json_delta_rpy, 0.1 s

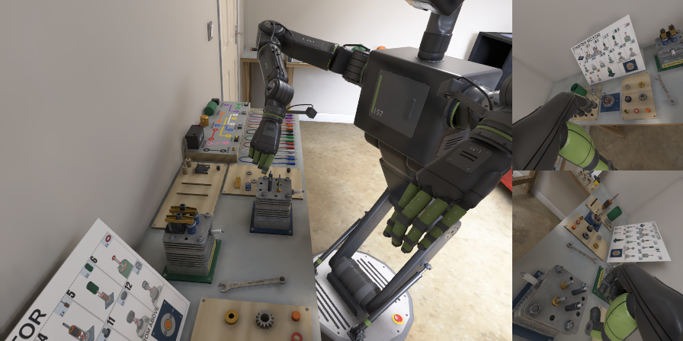R 445 -95 174, 15 -8 -98, 57 82 2, 12, tips 17 28 106, 17 66 108, 6 44 74, -10 40 66, -21 39 59. L 405 344 339, 0 0 -100, -100 0 0, 96, tips 15 12 123, 21 -106 124, 4 -106 125, -13 -107 122, -28 -104 102. Base. Camera 780 530 652, -36 -74 -56, -90 43 2

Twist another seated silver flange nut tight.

{"right": {"position": {"x": 3.9, "y": 6.3, "z": -0.4}, "rotation": {"roll": 0.2, "pitch": 0.0, "yaw": 5.8}}}
